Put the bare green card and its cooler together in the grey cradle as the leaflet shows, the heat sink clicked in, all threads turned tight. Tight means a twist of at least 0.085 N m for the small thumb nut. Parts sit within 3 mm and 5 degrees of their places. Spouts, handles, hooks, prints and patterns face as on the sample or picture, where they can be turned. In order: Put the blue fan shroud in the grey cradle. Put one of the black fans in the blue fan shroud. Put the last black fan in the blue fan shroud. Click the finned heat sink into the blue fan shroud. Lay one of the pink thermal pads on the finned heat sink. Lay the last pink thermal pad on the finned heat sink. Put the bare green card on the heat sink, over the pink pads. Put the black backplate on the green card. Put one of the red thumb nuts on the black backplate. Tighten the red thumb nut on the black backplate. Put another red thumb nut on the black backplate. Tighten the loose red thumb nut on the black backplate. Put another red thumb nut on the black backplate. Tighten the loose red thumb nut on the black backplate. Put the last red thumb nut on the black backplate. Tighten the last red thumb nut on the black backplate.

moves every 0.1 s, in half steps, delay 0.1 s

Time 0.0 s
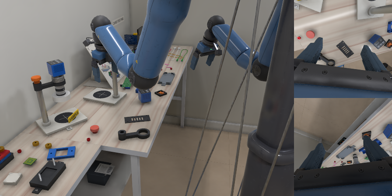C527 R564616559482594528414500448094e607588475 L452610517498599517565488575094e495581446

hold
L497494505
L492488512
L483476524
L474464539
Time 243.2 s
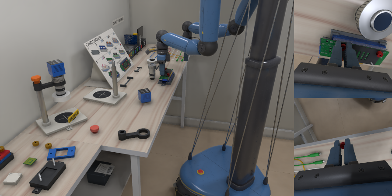C527 R565652688500600500471500404012e631586644 L519651621500600500543500590013e572591561

hold
hold
L500500500500494500500
L500500500500460500500
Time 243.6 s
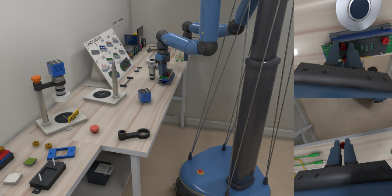C527 R565652688500600500471500404012e631586644 L519651622500600500559500581019e571591561

L500500500500424500500
L500498500500408500500
L500498500500404500500
L500500500500404500500
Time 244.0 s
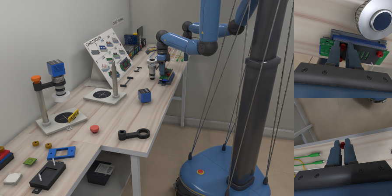C527 R565652688500600500471500404012e631586644 L519651622500600500506500600019e571591561

L500500500500404500500
L502500500500404500500
L502500500500412500500
L500498500500446500500
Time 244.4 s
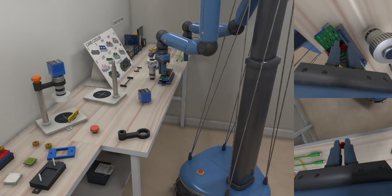C527 R565652688500600500471500404012e631586644 L520651622500600500438500579019e572591561

hold
hold
L500500500500500500481
hold
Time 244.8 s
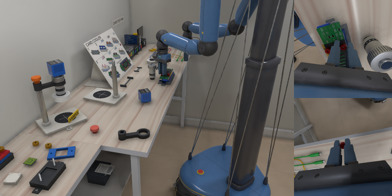C527 R565652688500600500471500404012e631586644 L519651622500600500426500568019e572591561

hold
hold
L500500498500506500500
L500500498500538500500
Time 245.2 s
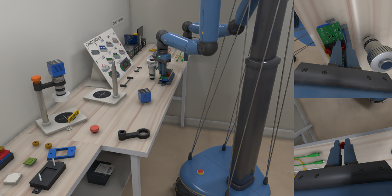C527 R565652688500600500471500404012e631586644 L519651622500600500428500569012e572591561

L502500500500574500500
L502500500500590500500
L502500500500586500500
L500500500500554500500
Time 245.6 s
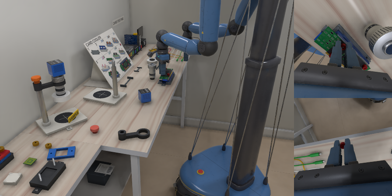C527 R565652688500600500471500404012e631586644 L519651622500600500479500598013e572591561

hold
hold
hold
L500500500500520500500
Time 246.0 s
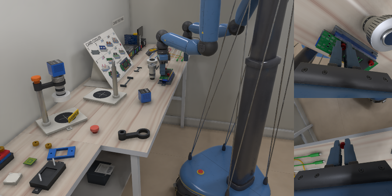C527 R565652688500600500471500404012e631586644 L519651622500600500487500599013e571591561

L500500500500536500500
L500500500500526500500
hold
hold
